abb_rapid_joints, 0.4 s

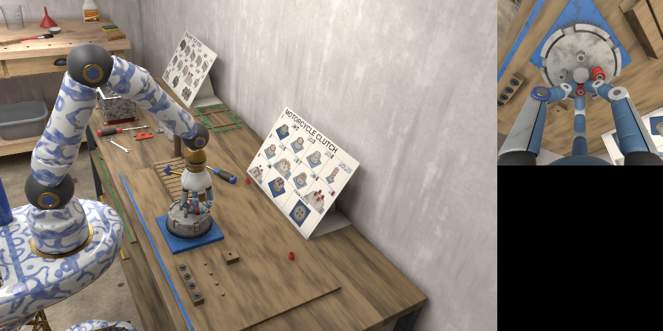R joints 17 18 6 121 -3 41 -17, 430 -80 113, 1 -1 -100, 99 14 0, 15, tips 0 -14 147, 12 7 147, -15 8 147. Torso joints 535. Base. Camera -36 -923 919, 51 66 -56, 82 -57 7
MoveAbsJ [17.0,17.8,5.8,121.4,-3.4,40.6,-17.2], vmax, fine, tool0;
g_MoveTo 14.6;
Set_thumb [0.0,-13.8,146.6];
Set_index [12.5,7.5,146.8];
Set_middle [-15.5,8.4,146.8];
Set_torso [535.1];
Set_base [0.0,0.0,0.0];

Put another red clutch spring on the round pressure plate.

MoveAbsJ [17.0,16.4,5.9,120.6,-3.1,42.7,-17.3], vmax, fine, tool0;
g_MoveTo 34.9;
Set_thumb [0.0,-26.8,146.6];
Set_index [25.4,14.9,146.5];
Set_middle [-25.5,14.1,146.8];
Set_base [-0.1,0.0,0.0];
